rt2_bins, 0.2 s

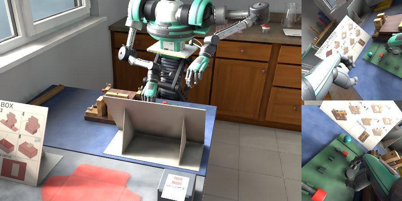R 408 101 774, 0 -1 -100, 97 26 0, 40, tips 15 19 124, 23 74 125, 6 75 125, -10 40 66, -22 39 60. L 398 328 968, 1 0 -100, -98 21 -1, 30, tips 15 -24 124, 24 -69 125, 6 -69 126, -10 -40 66, -22 -39 59. Base. Camera 1609 800 1542, -76 -45 -46, -51 86 0

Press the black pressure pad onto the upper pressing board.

0 127 128 128 128 128 128 170 128 132 128 128 124 128 128 125 128 128 128 128 128 128 128 128 128 128 128 128 128 175 128 128 128 128 128 128 128 128 128 128 128 128 128 128 128 128 128 128
